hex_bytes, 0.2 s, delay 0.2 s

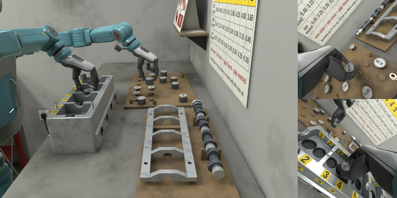R -236 312 884, 3 100 -1, 100 -3 -2, 17, tips 15 25 124, 16 70 125, 6 45 63. L -12 332 1060, 2 100 -1, -98 2 18, 17, tips 15 -25 124, 15 -69 125, 6 -45 62. Base. Camera 430, -2 38 93, 100 4 0

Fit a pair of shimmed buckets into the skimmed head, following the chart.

7F080481F800800800FBA800800800800800800800800800800800800800800800FA8800800800800800800800800800800800800
